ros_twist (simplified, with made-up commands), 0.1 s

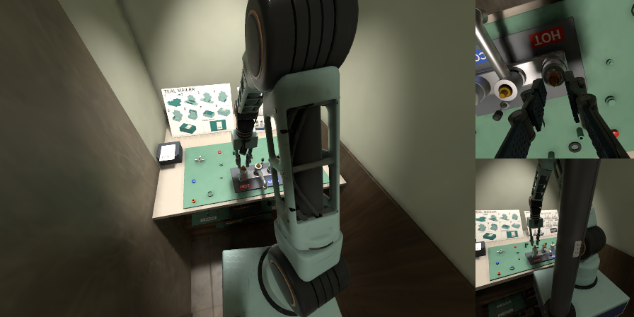R 462 68 144, 0 0 -100, -12 99 0, 27. Base. Camera -2 129 712, 66 -5 -75, -8 -100 0

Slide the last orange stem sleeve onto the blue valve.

twist: {linear: {x: -0.051, y: 0.115, z: 0.061}, angular: {x: 0.00, y: 0.00, z: 0.00}}
gripper: {position: 0.027}
cmd_vel: {linear: {x: 0.000, y: 0.000}, angular: {z: 0.00}}
